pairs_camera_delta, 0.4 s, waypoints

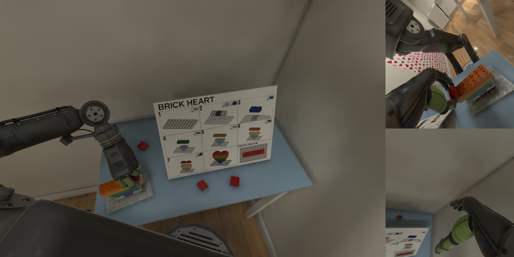R 249 -296 344, 0 60 80, 25 -77 58, 96, tips 15 -12 123, 21 106 124, 4 106 125, -13 107 122, -28 104 102. L -191 149 549, 21 53 82, -34 -75 57, 27, tips 15 -25 124, 24 -67 125, 6 -67 125, -10 -43 56, -22 -42 51. Base. Camera 650, 0 -60 -80

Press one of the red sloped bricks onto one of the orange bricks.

R: position x=+0 y=+0 z=+0 rotation rx=-0.1 ry=+0.0 rz=+0.0 | L: position x=+1 y=+8 z=+11 rotation rx=-0.5 ry=-0.8 rz=+0.6 grip=-16 thumb thumb_x=+3 thumb_y=-31 thumb_z=-11 index index_x=-2 index_y=+14 index_z=-4 middle middle_x=-1 middle_y=+16 middle_z=-7 ring ring_x=+0 ring_y=+0 ring_z=+0 little little_x=+1 little_y=+1 little_z=+1 | base forward=+0 left=+0 turn_left=+0.0
